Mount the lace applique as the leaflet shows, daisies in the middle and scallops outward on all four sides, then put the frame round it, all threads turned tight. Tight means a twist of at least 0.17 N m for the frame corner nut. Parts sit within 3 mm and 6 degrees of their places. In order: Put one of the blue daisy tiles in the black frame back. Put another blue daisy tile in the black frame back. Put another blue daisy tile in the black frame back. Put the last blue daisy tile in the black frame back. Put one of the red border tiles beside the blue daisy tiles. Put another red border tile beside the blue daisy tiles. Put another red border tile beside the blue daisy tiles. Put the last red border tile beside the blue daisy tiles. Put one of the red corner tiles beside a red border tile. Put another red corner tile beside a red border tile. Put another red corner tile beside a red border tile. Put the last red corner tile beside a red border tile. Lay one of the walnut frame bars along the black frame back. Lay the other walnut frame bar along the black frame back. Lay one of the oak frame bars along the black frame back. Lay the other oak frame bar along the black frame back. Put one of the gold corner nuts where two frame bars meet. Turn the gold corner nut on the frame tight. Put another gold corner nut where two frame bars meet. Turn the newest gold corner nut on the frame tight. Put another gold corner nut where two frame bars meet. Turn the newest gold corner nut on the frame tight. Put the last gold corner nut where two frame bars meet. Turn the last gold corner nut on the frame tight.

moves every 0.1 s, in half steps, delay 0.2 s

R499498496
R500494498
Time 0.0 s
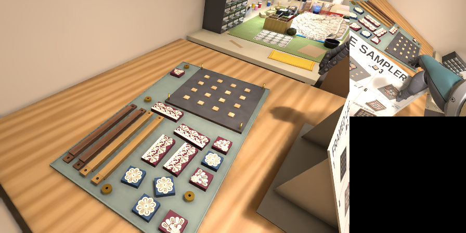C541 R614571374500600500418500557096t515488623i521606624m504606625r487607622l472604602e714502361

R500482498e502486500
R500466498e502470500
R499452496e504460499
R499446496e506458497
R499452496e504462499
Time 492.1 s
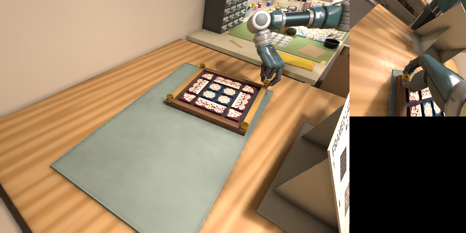C541 R594614435499600497556498417015t515529624i524559625m507562626r490543556l478542551e656555449

R500508498502500502500
R502506498
R502506498
hold
R500498498
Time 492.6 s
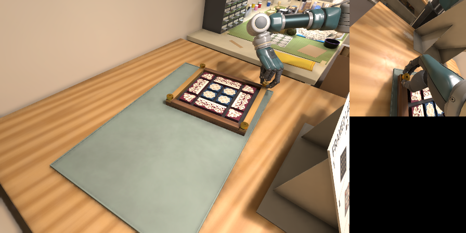C541 R594616435498600498556499417015t515529624i524558625m507561625r490543556l478542551e656555449

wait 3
Rt503518495
hold
R498500498500520498500
R496500501497562492500t503517495i498493497
R496500503495594493500
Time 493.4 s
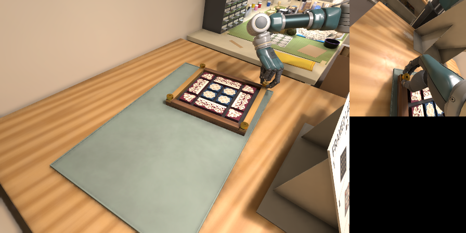C541 R594616435499600498551499414015t515530624i525559625m507561625r490543556l478542551e657556449

R498500502497606496500t502515496m499491497e583496505
R500500502500608500500
R500500500500610500500
R500500500500610500500t500513496i498489497
R502500502502608500500e595472485
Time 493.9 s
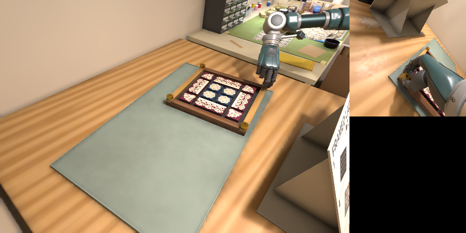C541 R593616435499600496462496408016t516531624i524561626m506562626r490543556l478542551e678555449

R502502502502600502500
R502502502502586502500
R502502502500572500500
R502502502500566500500
R504502499502566500500
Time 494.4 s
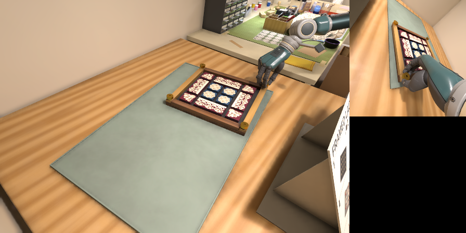C541 R593616435497600498406496467016t516530624i525560626m506562626r490543556l478542551e696549446

R504502499502564500500
R504504499502564500500
R504504499502570500500
R504504497502578498500
R502504498502586498500
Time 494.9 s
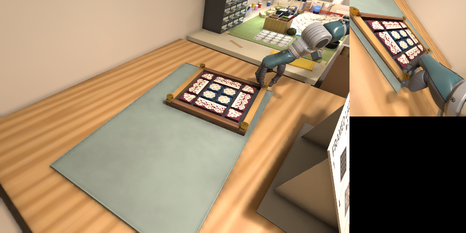C541 R593616435496600501404496526015t516530624i525560626m506562626r490543556l478542551e698550446

R502504498502596500500e433542513
R502504498502604500500
R502502498502608498500
R501502496502600498500
R503502496502562498500
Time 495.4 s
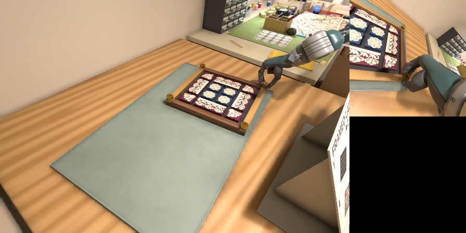C541 R593616435497600503459496591015t516530624i525559626m506561626r490543556l478542551e679561448

hold
hold
Rt501514496i497492497m500492497
R503498496500490498500t500506499i499496499m500496499
R503494496500474498500t499500500i501500500m499500500e525478505
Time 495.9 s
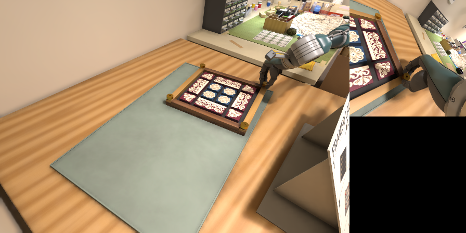C541 R593616435499600504485496599016t515530624i524559626m506562626r490543556l478542551e670566447

R504486497500438498500t500499500i501500500m500501500
R504480497500404500500t499499500i500501500m500502500
R506482497500390502500t499498499i499501499m500502499
R504490497500390502500t500497500i499502499m500503500
R500496500500402502500t500494500i500510499m500507500r500498503l500500502e569448487
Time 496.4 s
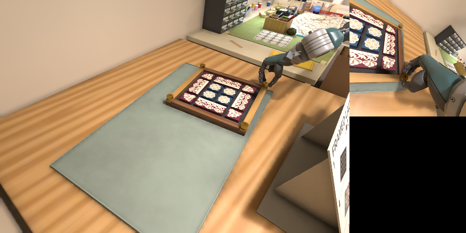C541 R593613435498600503430496571021t515527624i525562626m506564626r490543556l478542551e689555447

R500496500498418502500t500496500i499509500m500506500r500498506l501498505
R500496500498428502500t500499500i499505500r500498506l500499503
R500496500500430502500r500500502l501498504
R500498500500432502500r500500502
R498498500500434502500r500500502l501499503
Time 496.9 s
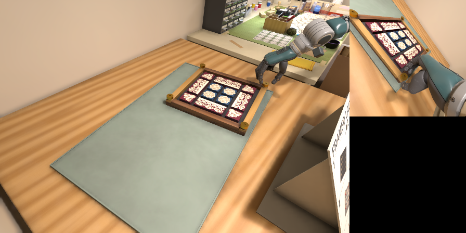C541 R594613435497600500400497509033t515523624i524571625m506571626r490540562l478541555e699548445

R498498498500434500500l500500502
R499498496500426500500r500500502l500500502
R499498496498418500500r500500502
R499498496498410500500
R497498496500398502500e419522515
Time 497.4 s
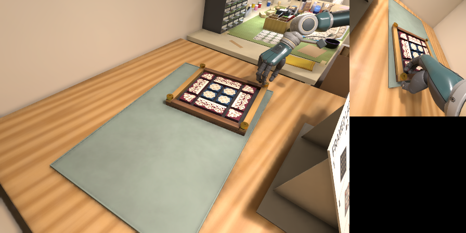C541 R593613435498600498419497441032t515523624i524571625m506571626r490540565l479539559e692550448

R497498496500388502500
R497498496500382500500
R497500496500380500500e381508502
R499500496502382500500e387494497
R499498496502394500500
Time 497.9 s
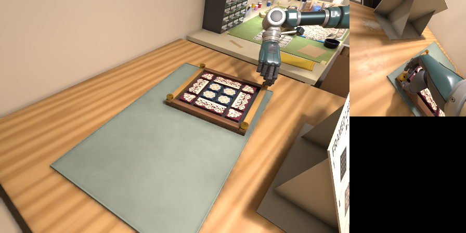C541 R593613435500600495508495400032t515523624i524571625m506571626r490540566l479539560e666555450

R502498498502434498500
hold
R502500500
hold
hold
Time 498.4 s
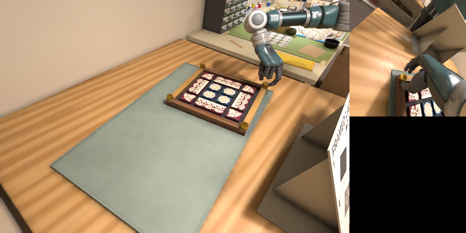C541 R593612435503600496556495417032t515523624i524571625m506571626r490540566l479539560e653554449

R502502500
R504504503
hold
hold
hold
R499510496t500503500i500497500m501496499
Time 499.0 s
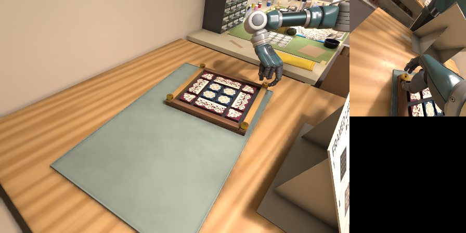C541 R593613436503600496555495417032t515523624i524571625m506571626r490540566l479539560e654554449

R500518498t500505500i500495500m501494499
R502514498i500495500
Rt500504500i500495500m500498500
Rt500504500i500495500m500501500
Rt500504500i500495500
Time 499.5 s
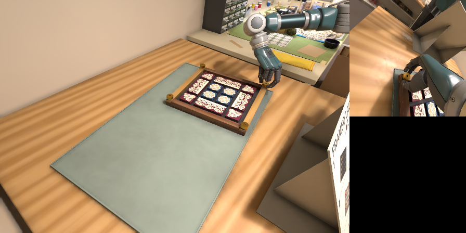C541 R593616436503600496555495417023t515528624i524565625m507566625r490540566l479539560e653555448

R500500498500506500500t500499500i500499500m500499500
R500500498500514500500t500504499i499497499m499496499l500500499
R500498498500528500500t501510497i499495498m499493498r500500497l500500497e521498503
R500498498502546500500t501514496i499493498m500493498l501500497
R500498498502576502500i499493498r500500497
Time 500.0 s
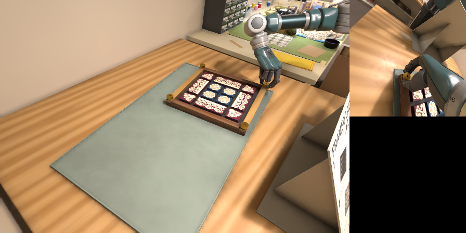C541 R593616436503600496549495413019t515531624i524563626m506566625r490540566l479539559e656555449

R502498498500600502500t501511497r500500497l501501498e594494506
R502498500500610502500t501512496i498491497m499492497l500500498
R500500500500612500500m499491497r500500497l500500498
R500500500500614500500t501511497r500500497l500500498
R500498502502612502500e595466487
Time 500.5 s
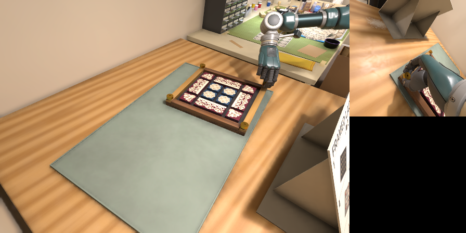C541 R594616436500600496481496402016t515533624i525562626m506566625r490540561l479540555e673554450

R500498502502596502500r500501498l500501498
R500500502502580502500
R500500500502572500500
R502500500502568500500t499512496m500493497r499501499l500501499
R502500500502566502500
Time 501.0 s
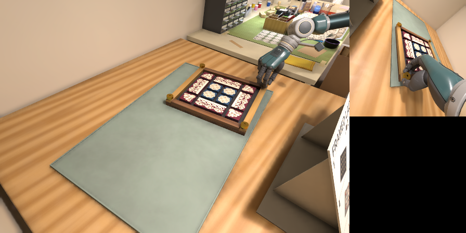C541 R594616435497600498408497461016t516532624i525562625m506565625r490541557l479541552e696548447

R502500500502564500500
R502502500502564500500t498512496r500501499
R502502500502570500500
R502500500502576500500
R502502502502584498500
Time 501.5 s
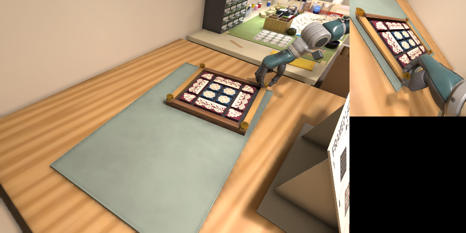C541 R594616435496600500401496514016t516532624i525562625m506565625r490542556l478542551e698548446

R500502502504598497500
R500502500504610497500
R502500500504616497500
R504500499504598497500
R504500497502554498500
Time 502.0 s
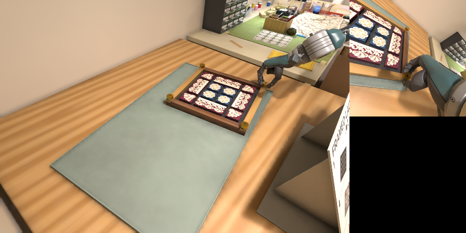C541 R593616434497600503452496588016t515532624i524562625m506565625r490542556l478542551e677560449

hold
hold
hold
R506496499502490498500t500508498i499495499m500496499
R506492499502474498500t500501500i500499500m500499500
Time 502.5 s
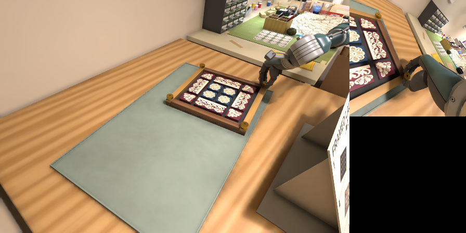C541 R593616435499600504485496599016t515532624i525562625m506564625r490542556l478542551e670564448

R506484501500436498500t500499500i500501500m500501500
R502478502500400500500t500499500m500502500e609438500
R502480502500384502500t500498500i499501500m500503500e618428490
R502492500500384500500t500498500i500502500m500503500e601438485
R500496500500400502500t500494500i500506500m500505500r500498503l500499503e571454485
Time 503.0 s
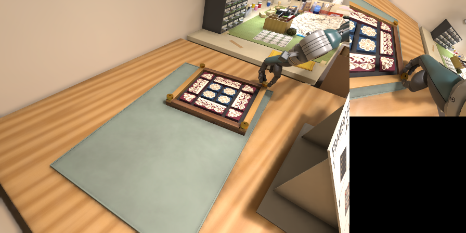C541 R594613435498600503437496578020t515530624i525564626m506566625r490542556l478542551e689553448

R498496500499418504500m500503500r500498506
R500496500498428502500i499504500r500500505l501497504
R500496500500432502500r500500503l501499504
R500496500500434502500r500500502l501499504
R498498500500434502500r500500502l500500503
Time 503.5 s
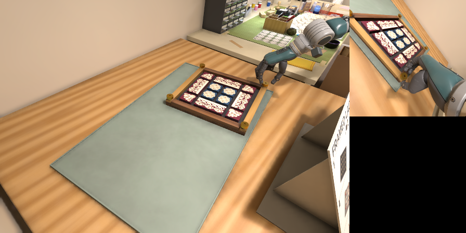C541 R594613436498600500400498508031t515524624i524570626m506570625r490541562l479539555e699546446

R498498498498432502500r500500502
R500498498498426502500r500500502l500500501
R499498496500418502500r500500502
R499498496500408500500e432512517
R497496496500396500500
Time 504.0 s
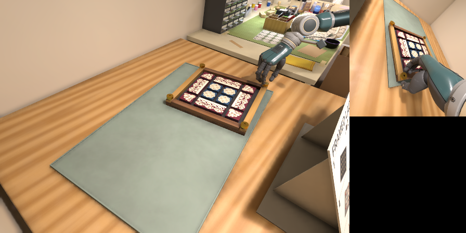C541 R594613436497600498412496453031t515524624i524570626m506570625r490540565l478539559e694547447

R496496499500386502500
R497500496500382500500
R499500496500382500500e385510501
R499498496502382500500
R499498496502396498500
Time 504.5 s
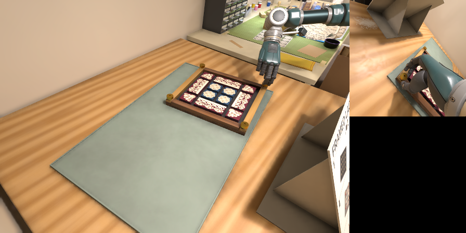C541 R593613436499600495500495400031t515524624i524570626m506570625r490541566l479539559e665553450

R500498498502440498500
R502500500502480498500
R504500499
hold
hold
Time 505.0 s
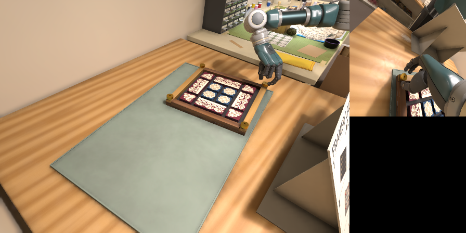C541 R593612436503600496556495417031t515524624i524570626m506570625r490541566l479539559e653553449

R500512498t500501500i500498499
R500524498t500504500i500494499m500496500
R500520498i500495500
Rt500504500m500496500
Rt500504500i500496500m500496500
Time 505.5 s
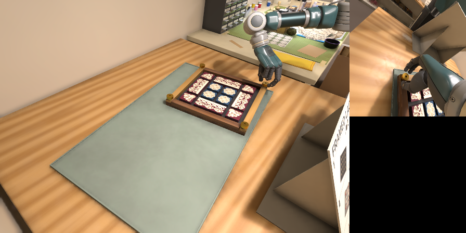C541 R593616436503600496555495417026t515526624i524566625m506568625r490541566l479539559e653555449

Ri500495500m500496500
R502498498500506502500t499504500i500497500m500501500
R502498498500514502500t499504500i500501500
R502498500500528500500t500504499i499497499m500497499
R500500498500548500500t501507497i499494498m500494498r500500497l500501498e533494506
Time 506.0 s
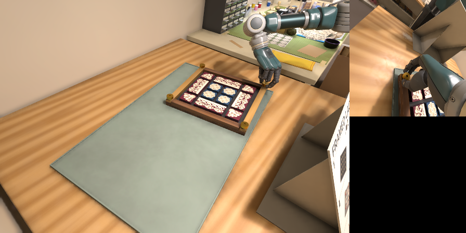C541 R593616436502600496553495415019t515530625i524563626m506566625r490541566l479539559e654555449

R502500498502576500500t502506498l501500497
R502498498502598500500t502507498m500494498r500500497l501501497
R502498500500610500500t501509497i499494498m500494498r500500497l501501498
R502498500500614502500t501510497i499493498m500493498r500500497l500500498e608484496
R502498500500614502500t501511497r500500497l500500498
